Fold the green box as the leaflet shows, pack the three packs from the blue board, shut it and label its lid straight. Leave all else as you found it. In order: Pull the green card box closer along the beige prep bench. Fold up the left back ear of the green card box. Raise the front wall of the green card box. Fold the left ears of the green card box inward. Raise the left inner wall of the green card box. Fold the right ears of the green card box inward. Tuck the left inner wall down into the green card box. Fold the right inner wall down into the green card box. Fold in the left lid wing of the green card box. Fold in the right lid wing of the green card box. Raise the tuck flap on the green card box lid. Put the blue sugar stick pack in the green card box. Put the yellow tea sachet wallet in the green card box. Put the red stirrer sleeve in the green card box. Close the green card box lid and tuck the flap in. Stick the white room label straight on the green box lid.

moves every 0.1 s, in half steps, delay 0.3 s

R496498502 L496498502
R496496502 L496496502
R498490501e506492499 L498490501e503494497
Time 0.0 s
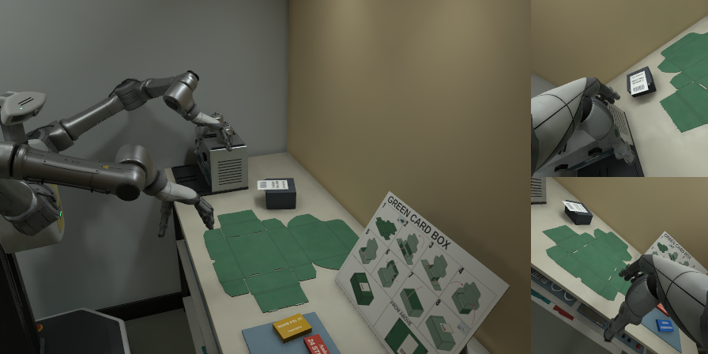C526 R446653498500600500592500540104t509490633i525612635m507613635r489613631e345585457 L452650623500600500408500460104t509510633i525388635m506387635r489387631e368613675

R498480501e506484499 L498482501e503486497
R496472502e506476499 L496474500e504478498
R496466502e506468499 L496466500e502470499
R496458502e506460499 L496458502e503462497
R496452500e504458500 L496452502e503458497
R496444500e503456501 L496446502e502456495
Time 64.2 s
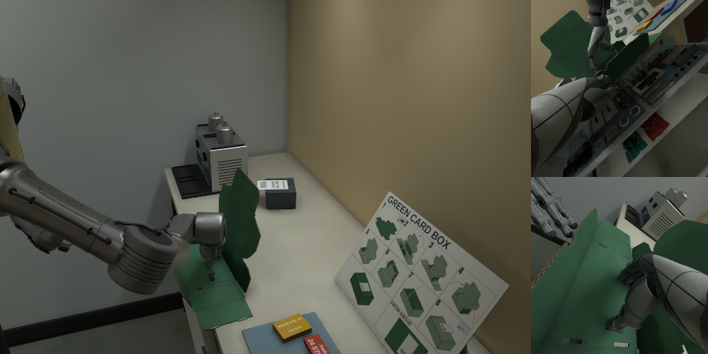C526 R458701520501600501489499599081t511503634i525599635m506600635r489600631e445619416 L394705519516599502402517490040t530395601i529345604m504334610r481342603e292668570

R495494493t499494500
R491470495t499496500m502510501 L502498504500494500500
R490444498t500501500i500501500m501505500r500501500 L501496506500488500500
R488424497m499495499 L502498510500486500500
R485424496m498493499 L509498511500486500500
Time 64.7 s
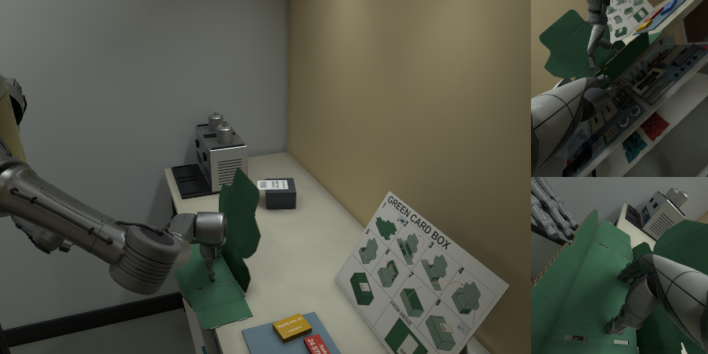C526 R458699519500600500488500599092t510498634i525602635m508609637r489602631e445617415 L395705519516599502402516489039t530395601i529345604m504334610r481342603e292669569

R489440496m498494499 L518500512501490502500
R493460499 L527500512
R497478499m500499500 L530498513
L522498510
L503500501
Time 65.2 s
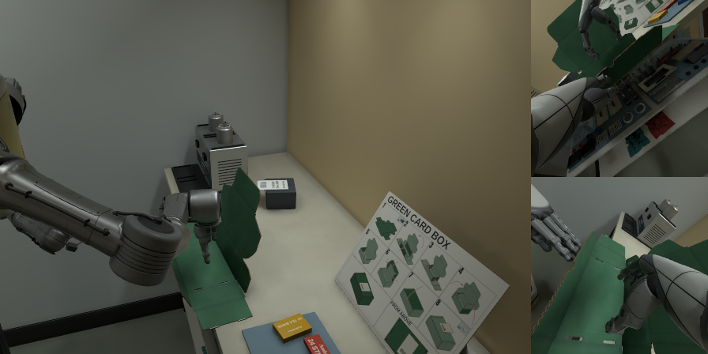C526 R455683518500600500488500599087t510500634i525602635m506603635r489603631e448609410 L398705522515599503403515479039t530395601i529345604m504334610r481342603e295670565

L482500495
L475500491
L475500491e486496502
L484500494
hold
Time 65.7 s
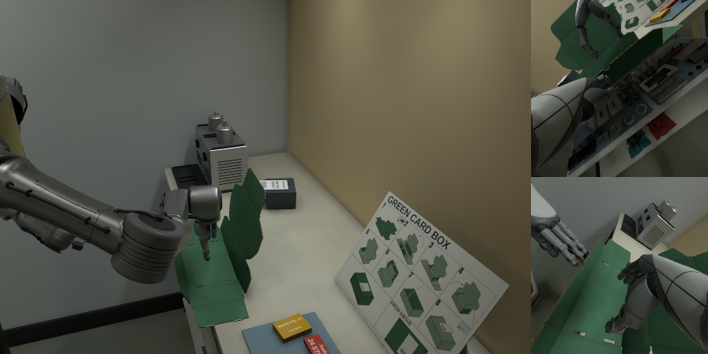C526 R455682518500600500488500599087t510500634i525602635m506603635r489603631e448608410 L399705523515599503403515479039t530395601i529345604m504334610r481342603e294670565

hold
hold
hold
hold
R496500502 L496498500
hold
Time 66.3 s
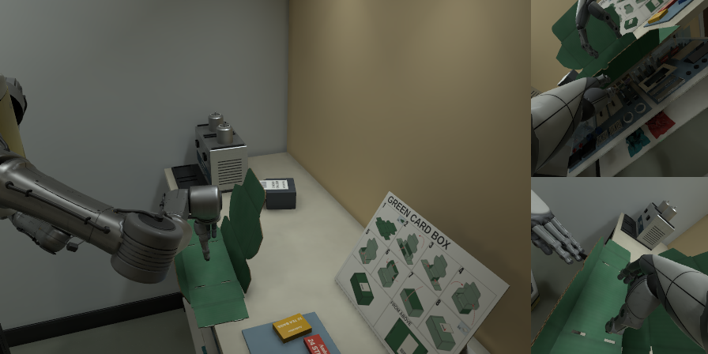C526 R455682518500600500488500599087t510500634i525602635m506603635r489603631e448608410 L397705522515599503403515479039t530395601i529345604m504334610r481342603e293670565

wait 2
Lt499503503i499502503
Lt495522520i499510511m501507507r501502503
Lt487558534i497526522m501523517r503513513
Lt482592530i497535525m502537522r505522519
Lt484590512i498525516m501537514r506534521
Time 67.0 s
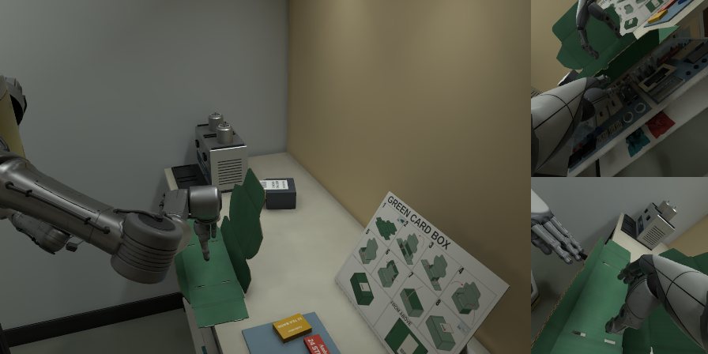C526 R455682519500600500488500599087t510500634i525602635m506603635r489603631e448608410 L397705522515599503403515479043t529401607i528348609m505336612r481342604e293670565

Li499515508m501528508r505530514
Lt496527495i499509504m500515503r503519507
Lr501509503
hold
R494498501500504500500t499496500i500504500m500504500r500504500 L500494511497502499500t501496501i500503501m500505500r500505500
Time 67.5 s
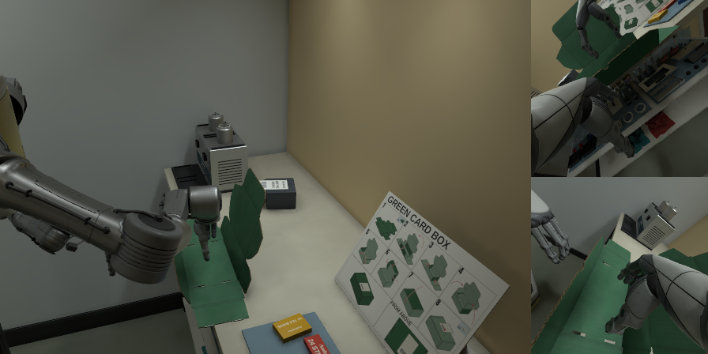C526 R455682519500600500488500599087t510500634i525602635m506603635r489603631e448608410 L397705522515599503403515479104t509507634i525385634m506385635r488383630e293670565

R492496501498510501500t499493500i500507500m500507500r500508500 L502482530494506501500t501492501i500506501m500508500r500508500
R488496503496520502500i500506500 L506466554488512503500t502489500i500509500m500510499r500510500
R483496505494528502500r500503500 L512450578482518503500t502490500i500510500m500510500r500510500e517468615
R480494504493534503500 L514442594478522505500t502491500i500509499m500510500r500510500
R480492504493536503500e489526505 L516438598476524506500t501491500i500509500m500510500r500510500
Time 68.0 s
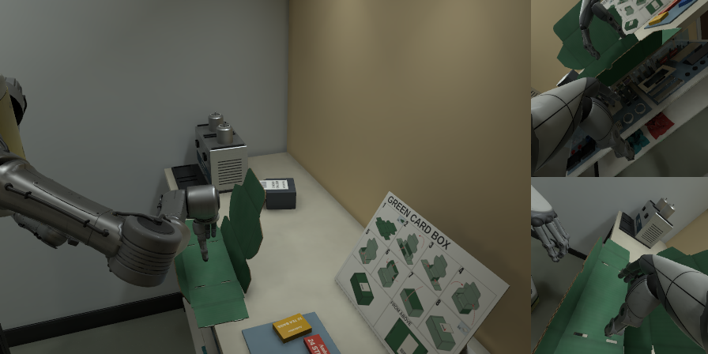C526 R454682519499600499496501600100t509493634i525609635m506609635r489610631e447611410 L397701527514599498402513483090t510501634i525395636m506395635r489394631e293668573

R480494504493536503500e491526508 L517442595476522506500t502490500i500510500m500511500r500510500
R479494502493536503500 L521450593472516506500t502490500i500511500m500511500r500511500
R480494500493536503500 L524468586467508505500t500497500i500506500m500506500r500505500
R480492500493534503500 L526486571464500507500t500490499i500506499m500503499r500505500
R481494502493534503500 L528502560462494508500t500501500i500501500m500501500r500501500
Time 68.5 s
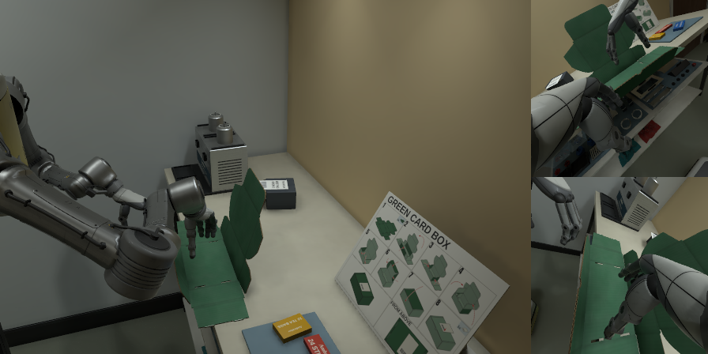C526 R449681520494600493528509596101t509493634i525610635m506610635r489610631e443619411 L402687551506596474400507500058t513486634i525411636m506412635r489411631e298648610

R481494502493536503500 L528510555462490508500t500499500i500503500m500503500r500503500
R481496502493536503500 L528512555462488508500t500495500i500503500m500501500
R480494500493534503500 L527512554462490508500t502476496i499513498m500505499r500502500
R480494500491534504500 L533514547466490506500t500499500i500501500m500501500
R481494502491536504500 L545520535468490507500i500497501
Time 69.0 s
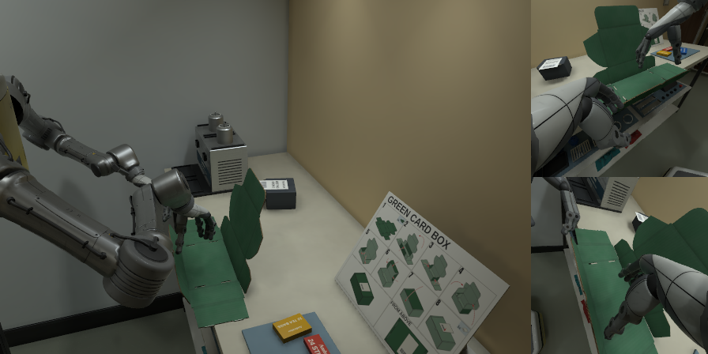C526 R444679520487599490557516580101t509493634i525610635m506610635r489610631e441626415 L409686567502582443400499495049t513482634i525417635m506416635r489416631e301631626

R481494502491536504500 L548526514478494505500m500499501e570484516
R480494500493534503500 L545524494490496502500
R484512498493530503500 L530516485
R488540498494524502500 L512506488
R494564501496516502500e482528514
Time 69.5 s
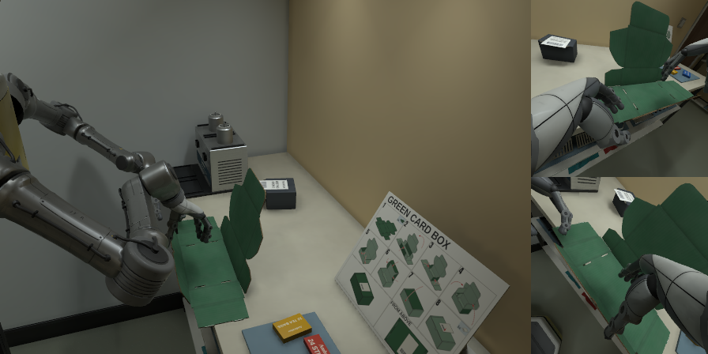C526 R439678521480597488579523556101t509493634i525610635m506610635r489610631e439632423 L421692573503566425401493490046t514480634i525418636m506417635r489417631e315624632

R500576500
R502570499
R501556497
R501542497
R499534498
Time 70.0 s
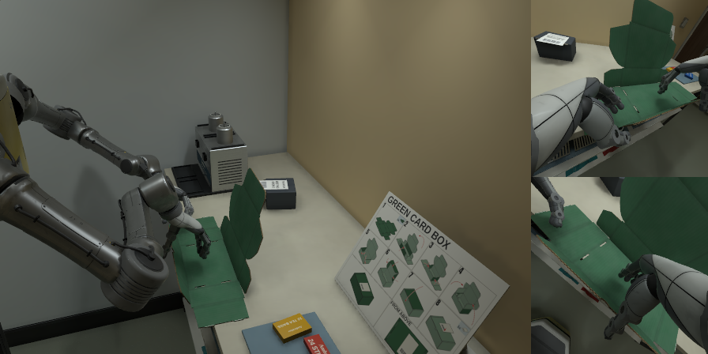C526 R438693521476596488585527545101t509493634i525610635m506610635r489610631e433639426 L422693572503567425401493490046t513480634i525418636m506417635r489417631e317626631

R497528493500492500500
R498526486499482503500
R501524482496474506500m501504501
R503522481494470507500e517476484
R503522481495468509500m501506501e520472485
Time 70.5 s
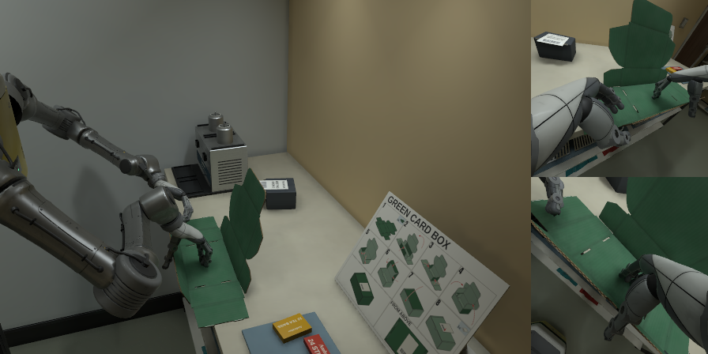C526 R439699521481598489584522550101t509492634i524610635m506607634r489610631e432641424 L422692572503567426401493490046t513480634i525418636m506417635r489417631e317626631

R502520480493468509500m501507502
R499520483493476509500i502498501m501509502
R499520487493488509500t500502500i502496501m501510502
Ri502496501
R496522491493498509500m500511502
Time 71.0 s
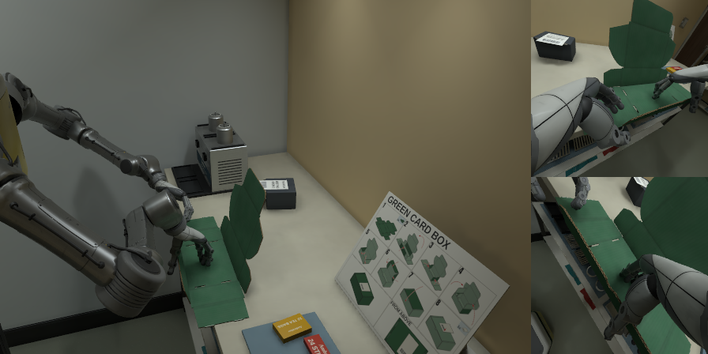C526 R441699518486598484569521570101t509492634i524612635m507605635r489610631e436635419 L422693572503567426401493490046t513480634i525418636m506417635r489417631e317626631

Rt500499500m500513501
hold
Rt500499500i500499500m501514500
Rm501515500 L503498497
Ri499499500m501516500
Rm501517500
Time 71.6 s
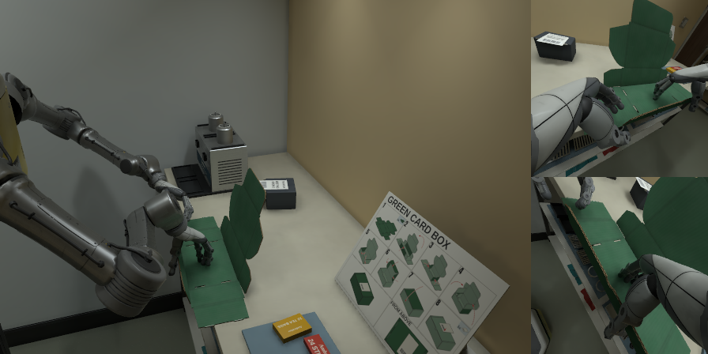C526 R441699518486598484567521571099t509492634i526609636m506606635r489610631e436634419 L422692572503567426401493490046t513480634i525418636m506417635r489417631e317626631

L502500499
R497522493i499500500m501518500
Ri499501500 L502500495
R497522493i500501500m501518499 L508504479497494499500
Ri500501500m501519499 L519508463496488500500
L542506467497480497500
Rm501519499 L567504480499474492500
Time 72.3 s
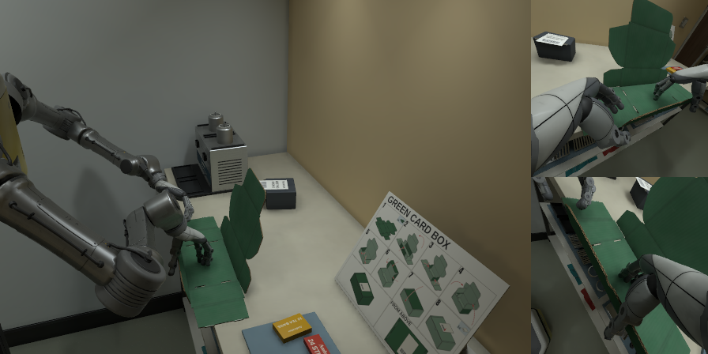C526 R441699518486598484567521571100t509492634i525609635m506607635r489610631e436634419 L423692571504567426401493489046t513480634i525418636m506417635r489417631e317629629

Rm501519499 L578502484500474489500
L579500477502478490500
Rm501520499 L566498456502494495500
L550500439500510500500
Rm501520498 L531502436500522504500t500498500
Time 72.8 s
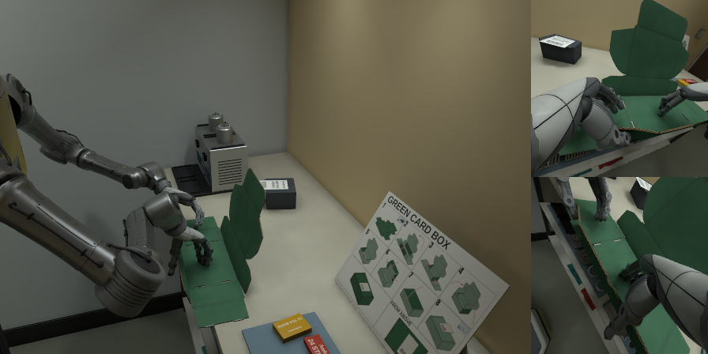C526 R441699518486598484567521571100t509492634i525610635m506607635r489610631e436634419 L438693564521564426404498471048t513482634i525418636m506417635r489417631e319650611

L515502444499526507500
Rm500521498 L502502454499528507500
L495500459499526507500
L492498466501524506500
L492500475501520506500
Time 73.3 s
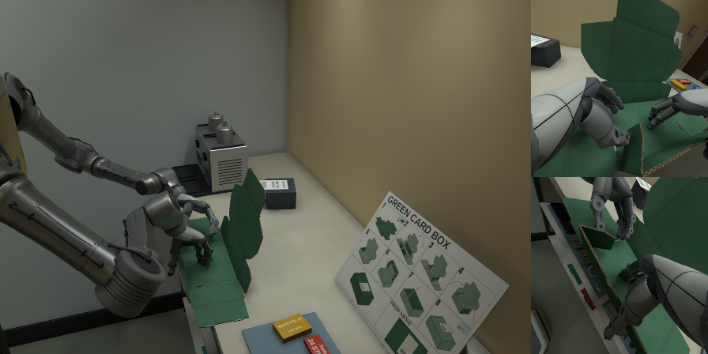C526 R441699518486598484567521571100t509492634i525610635m507607635r489610631e436634419 L447694550508564424401495485046t514480634i525418636m506417635r489417631e336647613

Rm500522497 L492502482501518506500
L495502483500514504500t500501500
L498500490501508502500
Lt500502500
Rm501522497
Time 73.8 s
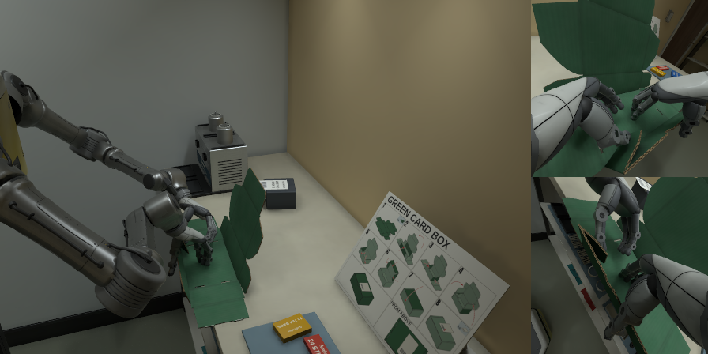C526 R441699518486598484567521571101t509492634i525610635m506608635r489610631e436634419 L444694542490564424401490504045t514479634i525418636m506417635r489417631e346640617

hold
hold
Lt500502500
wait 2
Rm500522497
hold
Lt500502501
Rt500501500
L502500506500496500500t499504501i500497500m500498500r500498500
L505500517499490498500t499504500
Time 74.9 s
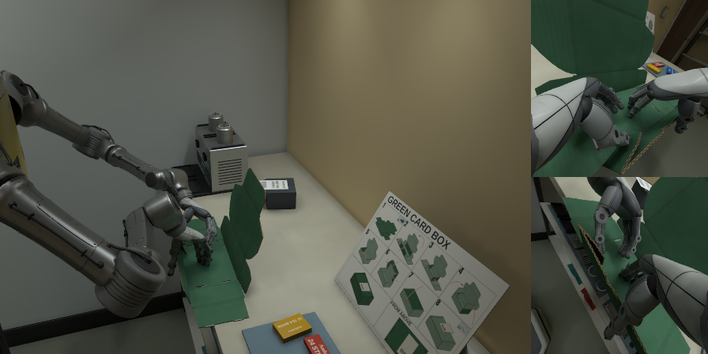C526 R441699517486598484567521571101t509492634i525610635m506608635r489610631e436634419 L444694541488564424401490507047t513481634i525418636m506417635r489417631e346640617

L506500530499482494500t499504500
L508498544501472491500t500503499
Rm500522498 L500498561500468489500
L488498579500466489500t500501499
Rt500499500 L483498592499470492500t500499500
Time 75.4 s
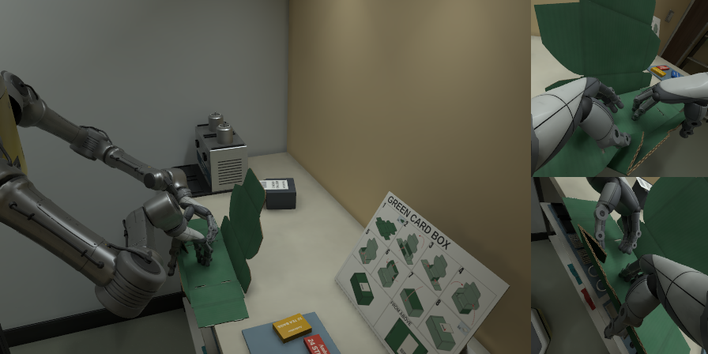C526 R441699517486598484567521571100t509493634i525610635m506608635r489610631e436634419 L445694546497564424400493497053t513485635i525415636m506416635r489415631e339643616

L489498601495480493500t500498500e457474532
L502500591493490494500t500498500e496444552
L515502570494498496500e525434552
Rt500501500 L521502550495502498500t500499500e545428548
L522502545495502498500e554426544
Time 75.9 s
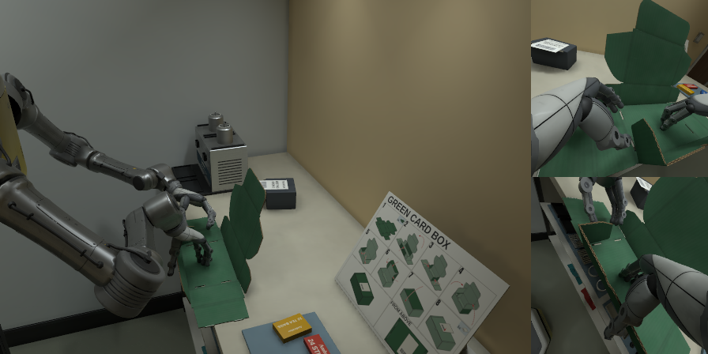C526 R440699517486598484567521571102t509492634i525610635m506609635r489610631e436634419 L444693569521562425404500473053t513484634i525415636m506415635r489415631e326641620

Rm501522497 L539504546497502497500e554466514
L573504543497506497500
L576502509497508497500
L548504464499502498500
L506504443504496498500
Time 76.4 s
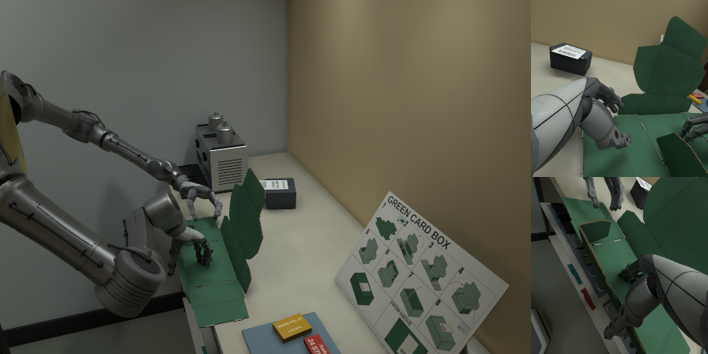C526 R441699517486598484567521571100t509493634i525610635m506608635r489610631e436634419 L451694582522558421403502474052t513483634i525415636m506415635r489415631e339632625

L465500450506496499500e489466529
L439500454507500501500e445510509
L442498440507500501500
L453500427509494501500
L477500421509486496500i501502500
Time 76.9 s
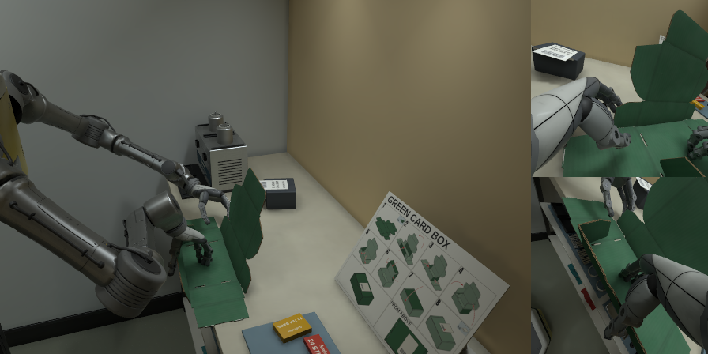C526 R441699517486598484567521571101t509492633i525610635m507608634r489610631e436634419 L455694574522559422403503476052t513483634i525415636m506415635r489415631e339632625

L500502424508480494500
L515504435506474493500i501503499
L523506447503472492500
L527506456503472492500
L528506464502472495500
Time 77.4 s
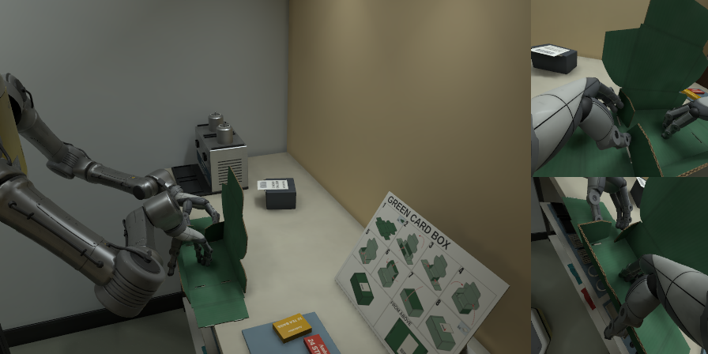C526 R441699517486598484567521571101t509492633i525610635m507608634r489610631e436634419 L449694556530564430406507466051t513483634i525416636m506415635r489415631e323661596

Rm500521498 L523506473502474495500i500499501e504534387
L519504479503478497500i500498501
L515504485503482497500
L512504488503486497500
Li500499500
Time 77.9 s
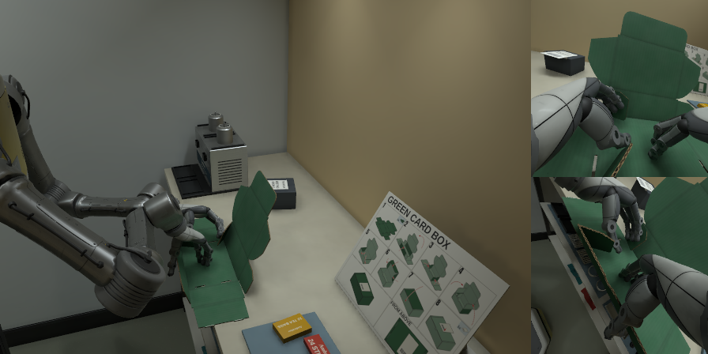C526 R441699517486598484567521571101t509492633i525610635m507608634r489610631e436634419 L456695547549564441417513446051t513483634i525417635m506415635r489415631e323673565

L502502499500496500500i500499500
Rm500520498 L501504502500498500500
L501502502
Li500499500
L499500503500502500500t500502500i500496500m500498500r500498500
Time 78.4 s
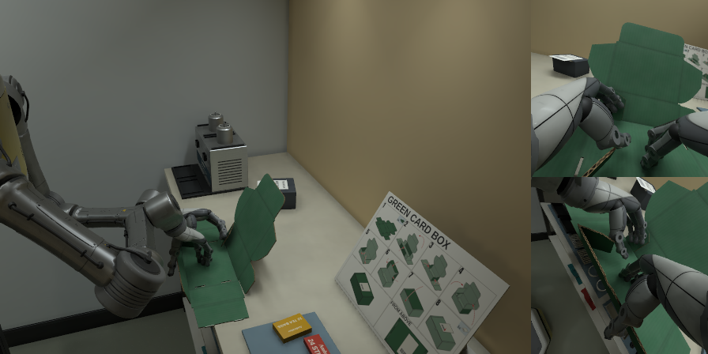C526 R441699517486598484567521571101t509492633i525610635m507608634r489610631e436634419 L458695545555564446422516439051t513483634i525416636m506415635r489415631e324674556

L492500508499508503500
L484500518497514503500i500496500m500498500r500498500
Rm500520499 L474498526494522507500
L467496534495530509500t500501500
Rm500519499 L462496549496534511500i499499500
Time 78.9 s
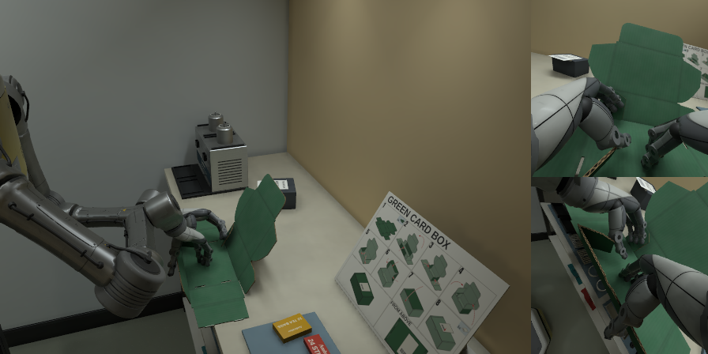C526 R441699517486598484567521571101t509492633i525610635m507608634r489610631e436634419 L457695546552564444420515442055t513484634i525413636m506414635r489413631e323673563

L463494560496534511500i499500500
L464492568498534510500i500501500
Rm500520498 L467488569501536508500i501502500
L472486566506534508500
Rt500501500 L478484560510534509500i500501500
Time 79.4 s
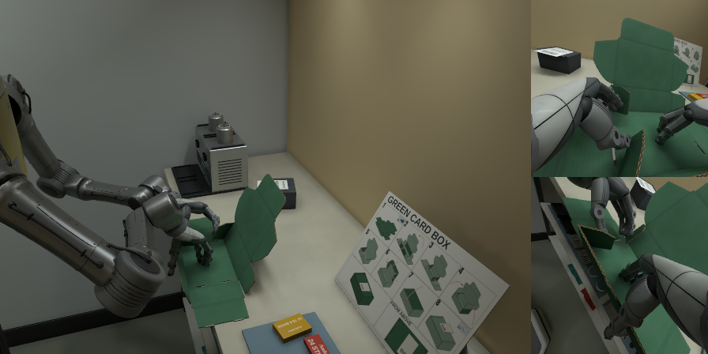C526 R441699518486598484567521571101t509492633i525610635m506608635r489610631e436634419 L447694556531565430407507465057t513485634i524411635m506413635r489413631e323656604

L480484554514532507500
L483484555514528507500
Rt500501500m500521498 L487488545511522506500e558386543
Rt500502501 L493488529506514504500e535430522
Rt500500501 L496494511503508503500e518470507
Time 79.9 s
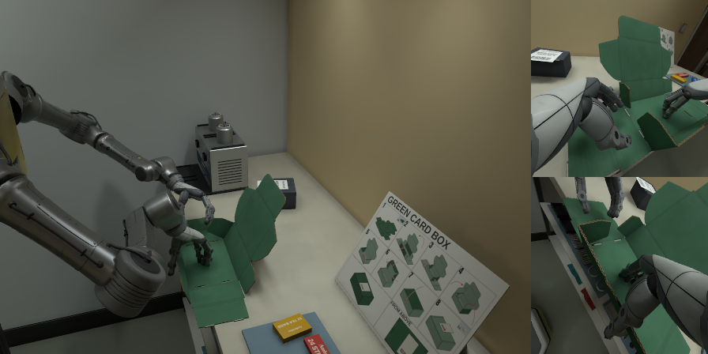C526 R441699518486598484567521571100t509493633i525610635m506608635r489610631e436634419 L439692572506572430400502494056t513485634i525413635m506413635r489413631e337618633

Le510490502
hold
hold
L496496502506504499500t500498500i500502500m500502500r500502500
Rm501521498 L492492501514510496500t500492500i500504500
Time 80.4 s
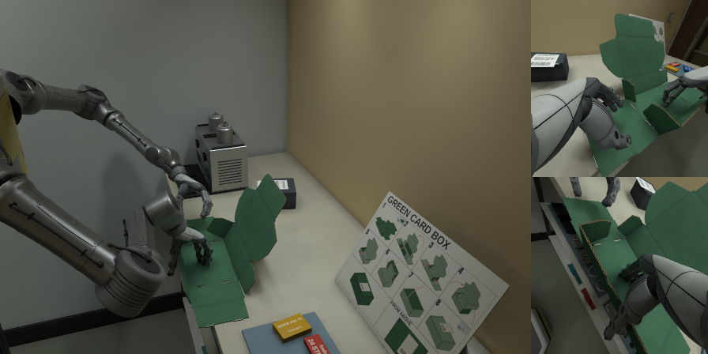C526 R441699518486598484567521571101t509492634i525610635m506608635r489610631e436634419 L437690577498574433400500503056t513485634i525413635m506413635r489413631e342609636

L487488501522514495500t500499500i500501500r500501500
L483486501526516495500t500501500
L481484502529518496500i500499500
L479484502531520495500t500501500
L479484502532520493500
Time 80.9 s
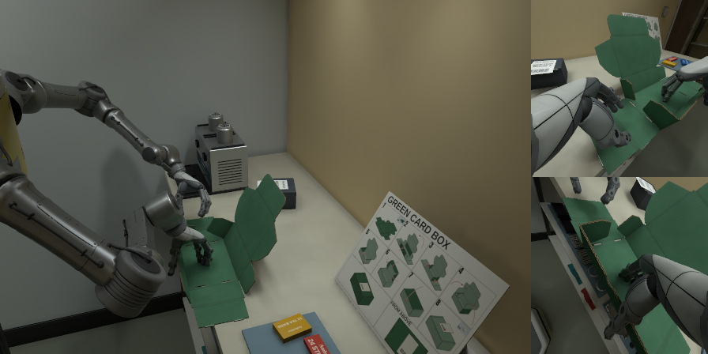C526 R441699518486598484567521571100t509493634i525610635m506608635r489610631e436634419 L435688578495582443401502511050t513482634i525415636m506415635r489414631e341605638

L479486502530520494500
L478490501530518494500
Rm501522497 L475494498530518489500
L471502497530516485500
L468508496530514483500
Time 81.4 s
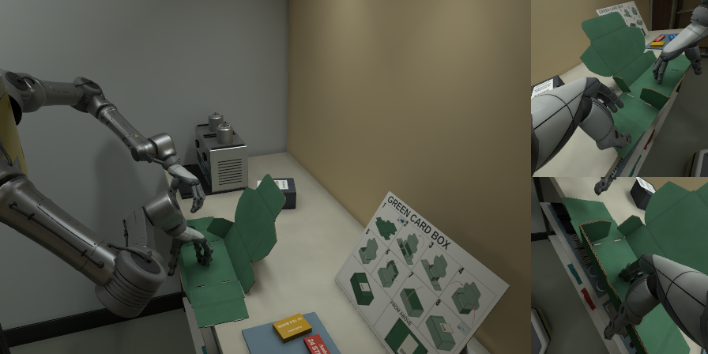C526 R441699518486598484567521571100t509493634i525610635m506608635r489610631e436634419 L429685580492595470404501529052t513483634i525415635m506415635r489414631e337602639

L467512495528514484500
L466510493527514482500
L466512493529514481500
L465512495529514481500
Rt500499500 L465512495530514483500
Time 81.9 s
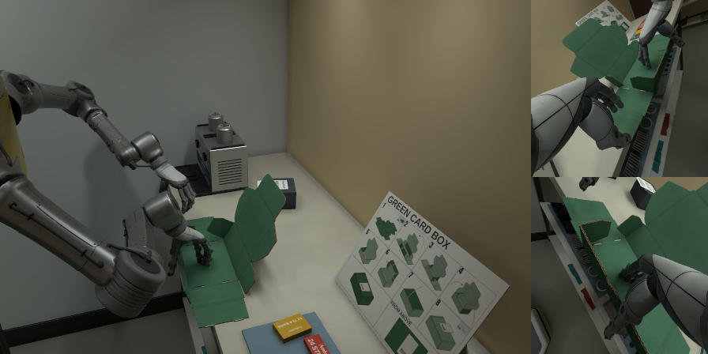C526 R441699517486598484567521571100t509493634i525610635m507608635r489610631e436634419 L421686581504600497410505542052t513483634i525415635m506415635r489414631e326609638

Rm500521498 L465514495530514483500e463524490
L466514493529516481500
Rt500501500 L467514495529514481500
L465514495529514481500
L466514497530514483500
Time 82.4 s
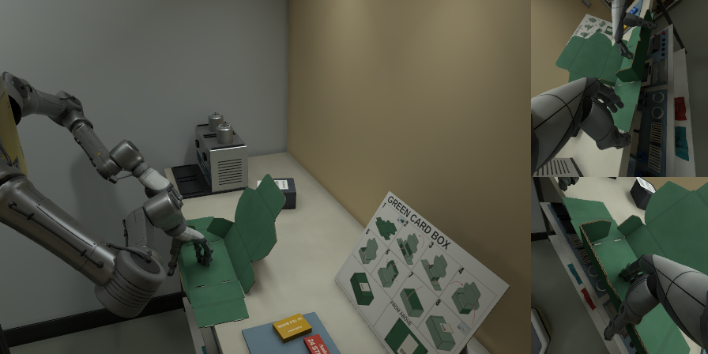C526 R441699517486598484567521571102t509492634i525610635m506608635r489610631e436634419 L413689581522595522417506555052t513483634i525415635m506415635r489414631e315617635

L466514497530514483500
Rm501521498 L468516496529514481500
L471520499528514479500
L481524502525516478500
L495534504523518477500
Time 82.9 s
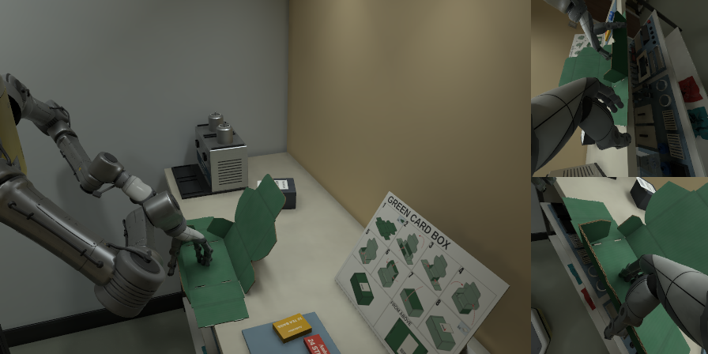C526 R441699518486598484567521571101t509493634i525610635m506608635r489610631e436634419 L404691580541581542426503567052t513483634i525415635m506415635r489414631e303624630

L510544509521518473500e462542462
L517548510519518472500
L518550512518520475500
L515556515518520477500e507526482
L516558517518518477500e556500519
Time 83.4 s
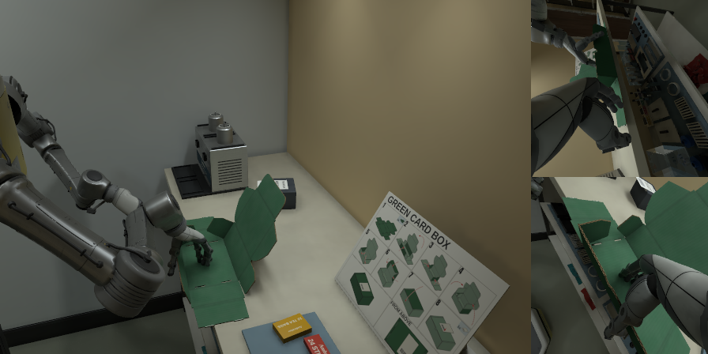C526 R441699517486598484567521571101t509493634i525610635m506608635r489610631e436634419 L403699582564558550437503578052t513483634i525415635m506415635r489414631e292635621

L522554517518520475500e579492531
L526548515516520476500
L532538514512518482500
L539526514510512487500
L540512513506506493500
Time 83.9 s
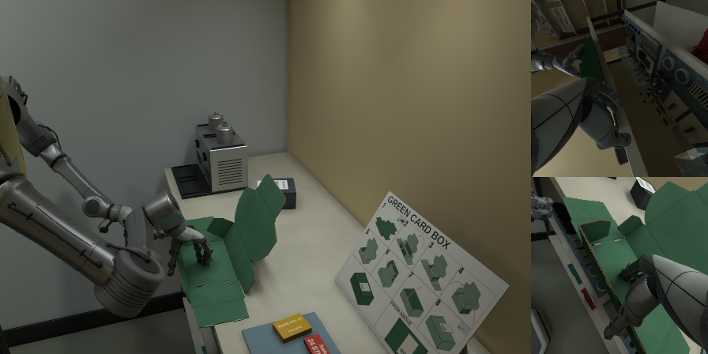C526 R441699517486598484567521571101t509492634i525610635m506608635r489610631e436634419 L408712586583532545452501588052t513483634i525415635m506415635r489414631e303638621

L537502510
L523480503501498502500
L508460494501494502500
Rm501522497 L503446486498492501500
L507438480498490501500
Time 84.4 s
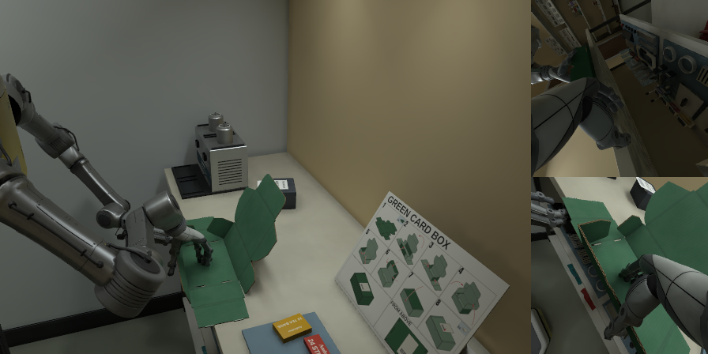C526 R441699517486598484567521571101t509492633i525610635m507608635r489610631e436634419 L418716589589522540459500591052t513483634i525415635m506415635r489414631e313639622

L513432470500486500500
L517430464499484503500e435546445
L516436462496486506500e435554430
Rm501519498 L515440465493492509500e447554427
L516442467491494510500e480532459
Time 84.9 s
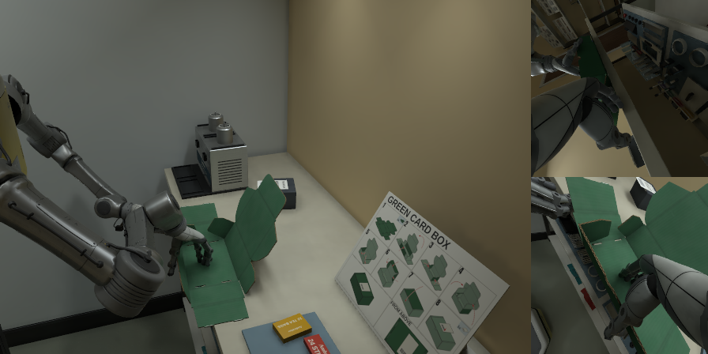C526 R441699518486598484567521571102t509492633i525610635m506610634r489610631e436634419 L420700584584524548450500587052t513483634i525415635m506415635r489416631e300643616

Rt500503501i500498501m501512499 L520442465487498516500r499498500
Rt500512502i500494501m500501500 L526446465486502523500
Rt500520503i500489502m500495501 L533458471486508528500
Rt500528501i499485502m501490502r500497500 L538464477488512527500
Rt500524500i500484503m501490502 L541464478487512525500
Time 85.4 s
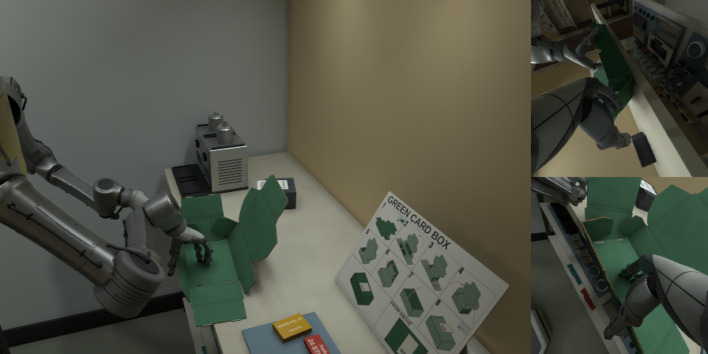C526 R441699517487598484567521571103t509494634i525609636m506617633r489610631e436634419 L424685575578538549447501584052t513483634i525415635m506415635r489415631e302645615

Rt499514499i500485502 L541464474489512524500r498497501
Rt499508497i501477500m501478501r500497500 L543472458492512521500r497496501
Rt500508496i501472499r500494500 L543486442494512516500
Rt499501497i502475499m500488500r500491500 L538504438496508511500
Rt494474502i502507501m500513501r500506500 L532518443497506508500r497494500
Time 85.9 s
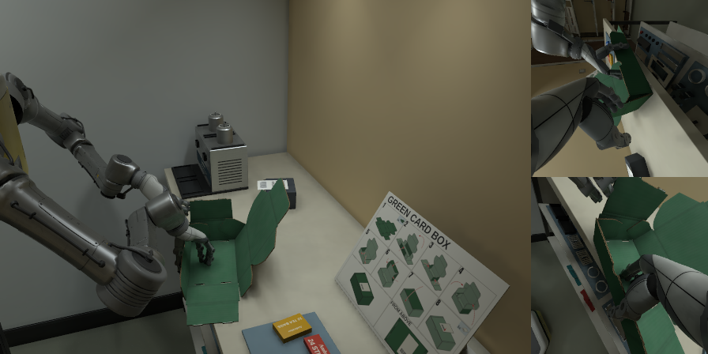C526 R442699518486598485568520571068t514524636i523607636m506608634r489607631e436634419 L433677567572560535457500590052t513483634i525415635m506415635r490417631e327628629

Rt497481501i502503500m500500501r500491500 L525524452498504505500
Rt498486499i502510500m500503501r500493500 L518518466500502504500r498493501
Rt499494497i503512498m500502500r500496500 L506502498500498504500r499491501
Rt499491499i503517499m500507501r500506500 L499490522r499491501
Rt498489500i503523498m500512501r500510500 L494490522
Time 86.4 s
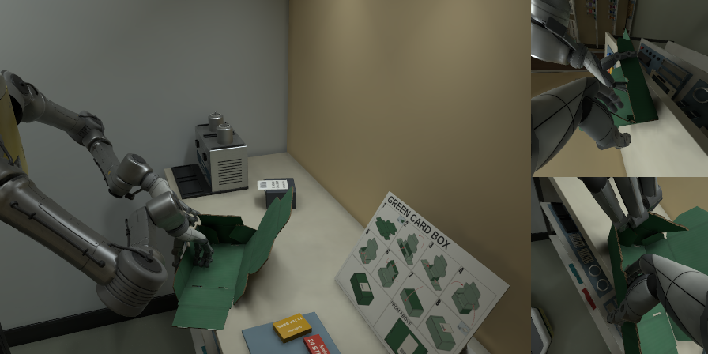C526 R441699517485597484567522571068t512510635i523590636m506597635r489599632e436634419 L440679552570566527464500593052t513483634i525415635m506415635r488419630e341632625

Rt498489500i503529496m500516501r500510500 L495496509500498500500
Rt499492500i503528496m500518501r500508500 Lr501500500
Ri503528495m501519500 Lr502501500
Ri503525493m501518499
Ri501513495m501519499 Lr502502500
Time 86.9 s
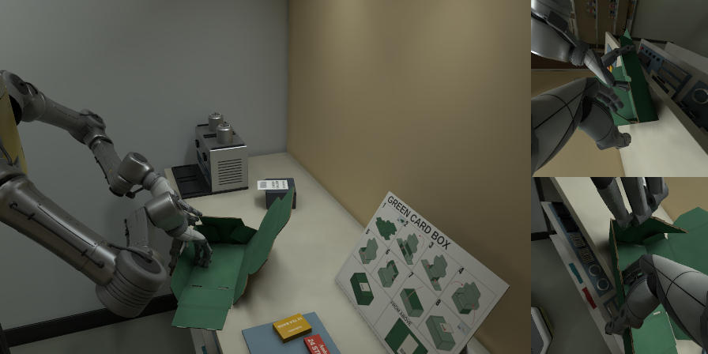C526 R441699517485597484567522571089t509495634i524597636m506602635r489608632e436634419 L440678554569567527463501593052t513483634i525415635m506415636r486410632e339629627

Ri499499500m502523499 L501502502r502502500
Ri499494503m502525499 L501502502
Ri498489505m502527499 Lr501501500
Ri498489504m502528498
Ri499489504m502528498
